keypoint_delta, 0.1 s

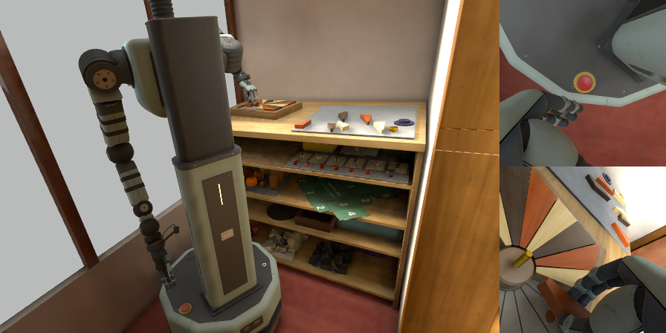R -14 272 1457, -1 100 -2, 68 -1 -74, 17, tips 12 24 105, 20 52 105, 5 54 105, -8 36 47. L -355 725 717, 49 39 -78, 21 -92 -32, 81, tips 13 10 103, 18 -89 104, 3 -90 105, -11 -90 102. Base. Camera 1144, -4 40 91, 99 10 0

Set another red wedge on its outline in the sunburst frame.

R506507506503500482482500504t501513496i499493498m500494498r500500500 L500500500500500500500500500 B500500500
